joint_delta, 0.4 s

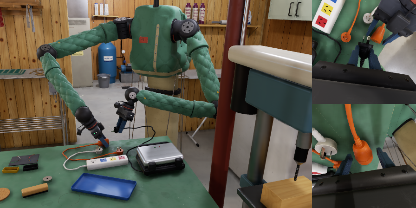R joints 74 35 -114 96 -72 49 -84, 630 -61 26, -34 41 -85, -76 -64 0, 68. L joints 29 33 -59 120 29 -82 33, 609 15 110, 34 -24 -91, -55 -84 2, 25. Torso joints 872. Camera 1806 696 727, -88 -34 -32, -37 93 3

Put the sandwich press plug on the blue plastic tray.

R530532517519520538490500 L534472561520502373630475
